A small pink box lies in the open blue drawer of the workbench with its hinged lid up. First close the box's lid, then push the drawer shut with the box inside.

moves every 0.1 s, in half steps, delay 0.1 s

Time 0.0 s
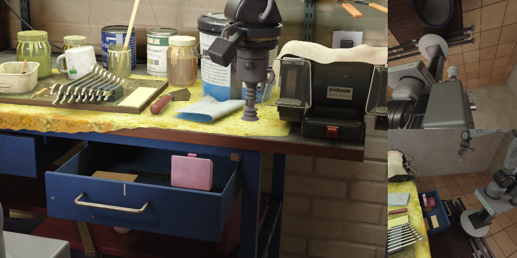C519 R522567442500600500596500474040e443485423

hold
R497502510
R495506524502500499500
R493512546
R489518568505500497500
R487524584507500496500
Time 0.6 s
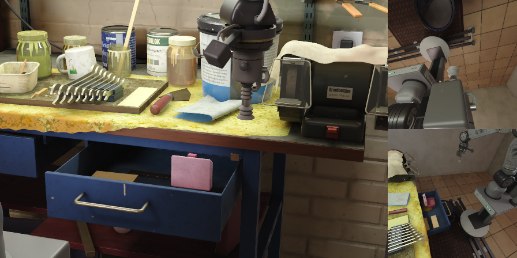C519 R521569449501600501596500474040e443485424

R484526593507500496500
R485528598507500496500
R483530599507500496500
R483532597507500496500
R485532598507500496500
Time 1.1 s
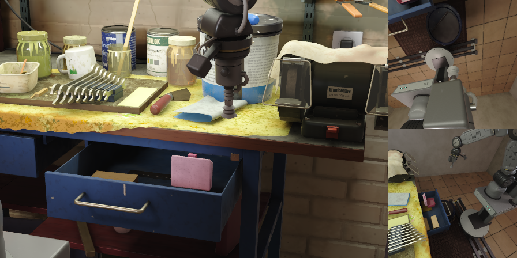C519 R516576475505600508596498474040e444488434

R485534600507500496500
R483536597507500496500
R484538595507500496500
R484538593509500496500
R484538595509500496500
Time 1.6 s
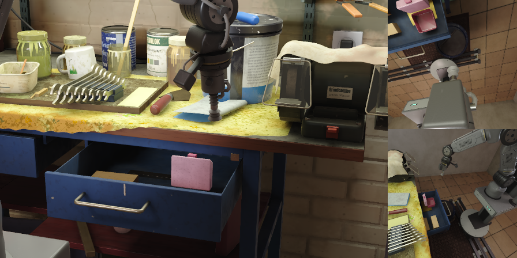C519 R512586502508599514596496473040e446494448

R484540595507500496500e500538558
R486544594507500496500e500542560
R485546591507500496500
R485550589507500496500
R485552589509500496500
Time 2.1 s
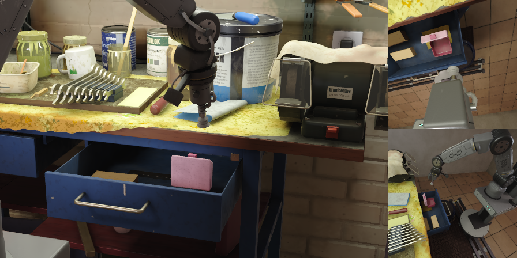C519 R508598527512597521596494473040e447505464

R486552581509500496500
R489548570507500496500
R491540554505500497500
R494530536503500497500
R499516518
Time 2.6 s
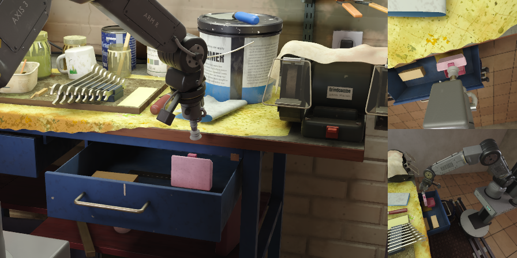C519 R505611546514595526596493472040e448518476

R500506506
R499500502502500501500
R500500500
hold
R499506502
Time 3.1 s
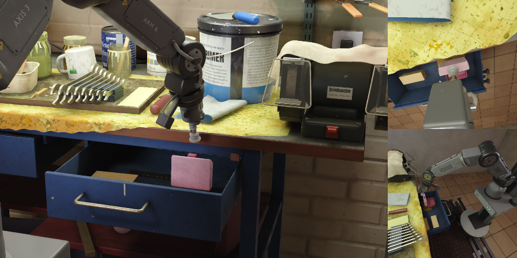C519 R504612548515595527596493472040e448521477

R498516506
R499524510
R501530511
R501532511
R501534511
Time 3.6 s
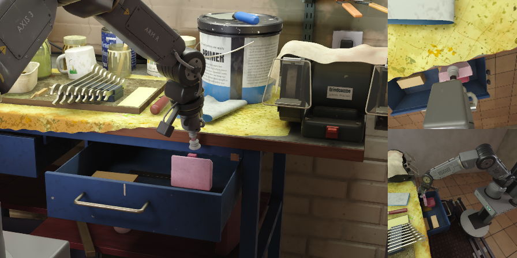C519 R504618550515595527596493472040e449524479

R502530507
R503522505
R499514498
R497508489498498501500
R495502480495498503500
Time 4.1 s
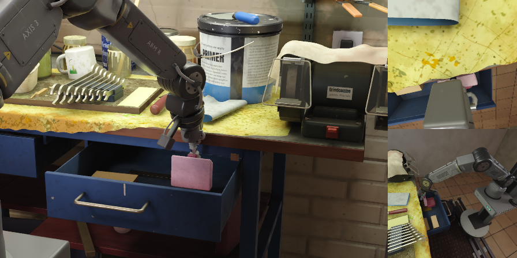C519 R504624551515595527596493473040e451529482

R492500475495500503500
R490500470493500504500
R490500468491500504500
R491500466491500504500
R491500464490500506500e491488495
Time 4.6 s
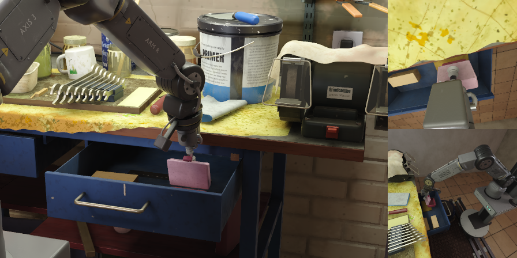C519 R502625543512597521596494473040e450526480

R492500462490500506500
R490502462490500506500
R490504462490500506500
R490508460490500506500
R490512460490500506500
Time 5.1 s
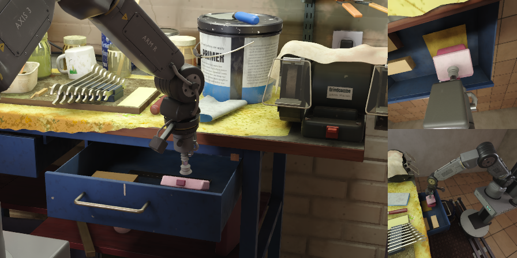C519 R500625533507599512596497474040e449522478

R490518462490500506500
R490522468
R494520478
R497512489
hold
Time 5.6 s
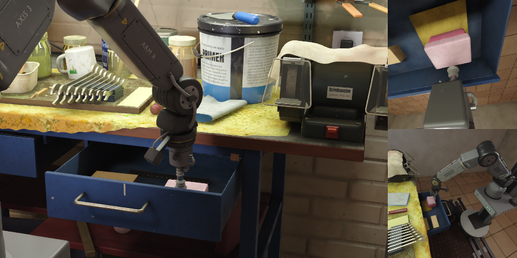C519 R498630525504600507597498474040e450521477

hold
R500502500
R501510504503500497500
R502518507505502495500
R503522505505500497500
R501522502505500497500
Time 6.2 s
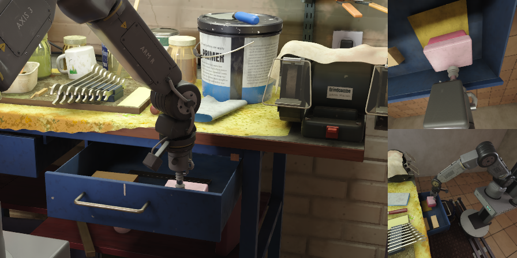C519 R498632525506599509596497473040e450522478

R499520502
R498520499
R500520500
R500520500
R500522500
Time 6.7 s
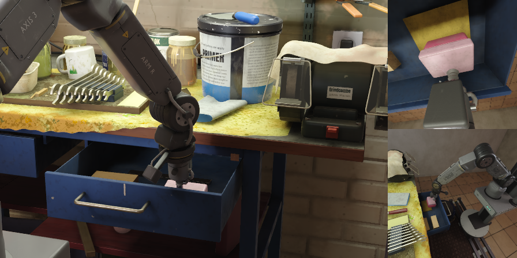C519 R498637525507599511596496473040e451524479

R498526499
hold
hold
R499508498
R497488495
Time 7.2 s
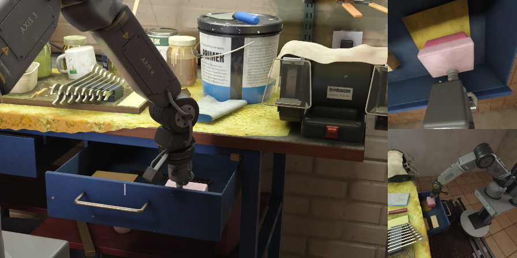C519 R498637525507599512596496473040e452524479

R497460495
R497436495500500500500
R497430487505500497500
R492438475510500494500e478442461
R488458455515500490500
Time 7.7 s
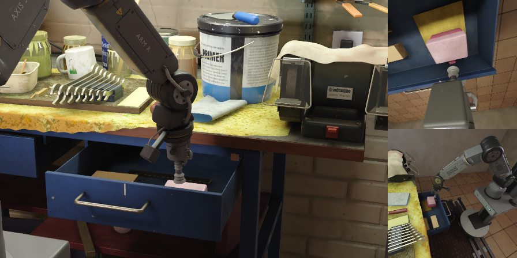C519 R497624523508599514596496473040e449515473

R486482440518500486500
R485506436518500486500
R484528439518500486500
R488546455516500488500
R494554476513500489500
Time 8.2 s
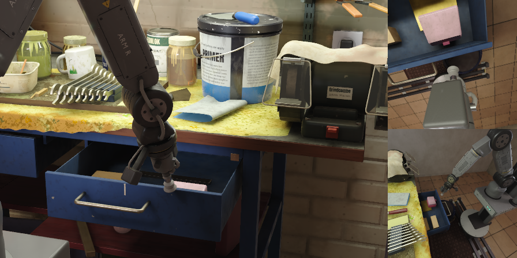C519 R493624507520593530595489472040e453503459

R501546504513500491500
R507532527514500494500
R509516534512500495500
R509506534510500494500
R509500536512498493500
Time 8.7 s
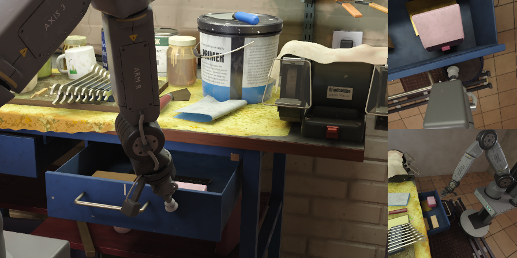C519 R494633511527588540594485470040e471510455

R511500543514498494500
R518500561519500493500
R522500577522500489500
R522500583524498488500e534548512
R523500588526498489500e536554512
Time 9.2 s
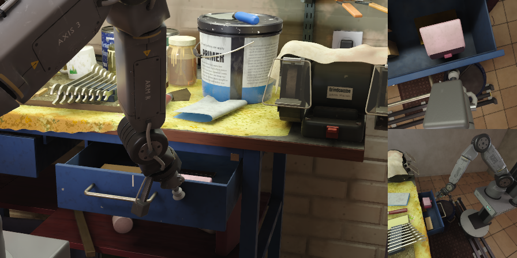C519 R498633526533577554593482468040e478517456

R526500586526498489500e531556517
R524498584526498489500e524556517
R519500574524500490500e520554518
R516500563519500493500
R513500549514498496500
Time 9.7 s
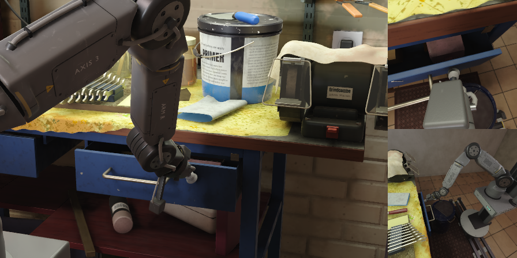C519 R504633547539559571592481465040e486532460

R511500536507498496500
R506500524502500499500
R503500518
R503502511
R504500509
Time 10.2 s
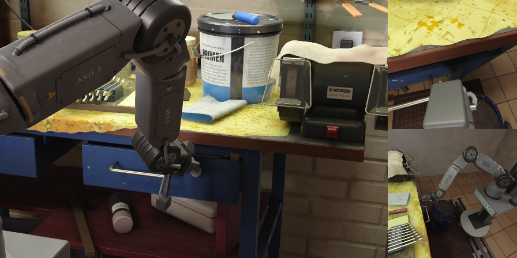C519 R506633555540554574592481465040e486538464

R504500509
R503498511
hold
hold
R499494496
R495492480
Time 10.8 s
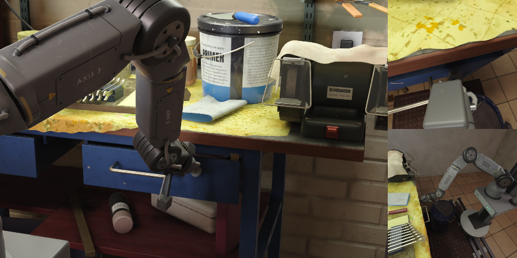C519 R506633556540554574592481465040e486539464

R489488459
R483484441e513466462
R480474430e513458454
R481468426e505450454
R481464434
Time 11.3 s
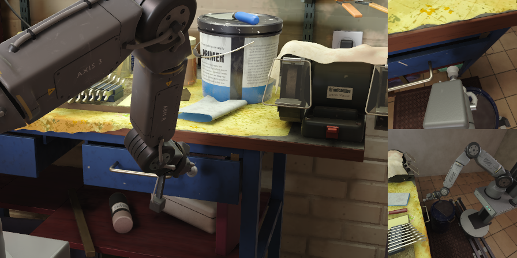C519 R503629544540554574592481464040e488531457

R484466446
R490474462
R494482476
R497490487
hold
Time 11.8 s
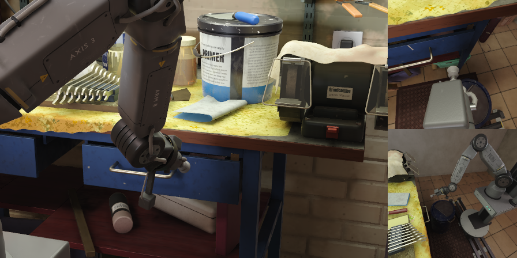C519 R499621531540555574592481465040e486520448

R500500500
hold
hold
hold
hold
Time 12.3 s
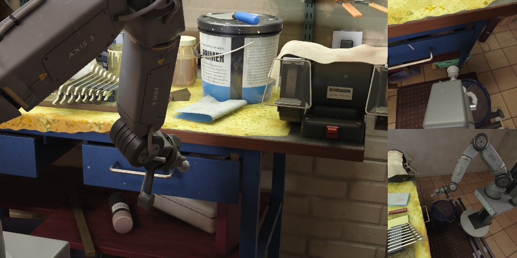C519 R499621530540555574592481465040e486520448

hold
hold
hold
hold
hold
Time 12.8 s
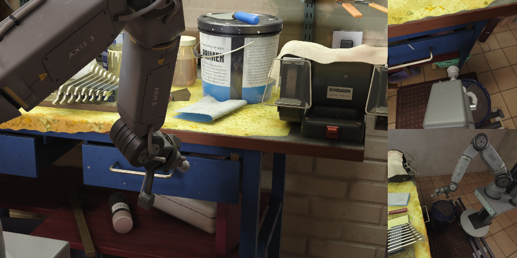C519 R499621530540555574592481465040e486520448

done
